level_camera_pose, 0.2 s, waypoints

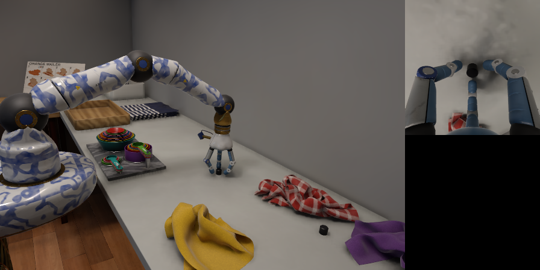R 85 481 1007, -1 100 0, 89 1 46, 43, tips 0 -29 147, 26 15 147, -25 14 147. Base. Camera 503, 1 33 95, 100 -4 0
R521620502499600500589501546043t500500500i500500500m500500500 B500500500

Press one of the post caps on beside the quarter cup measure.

R521621502499600500589501546027t500508500i493496500m508496500
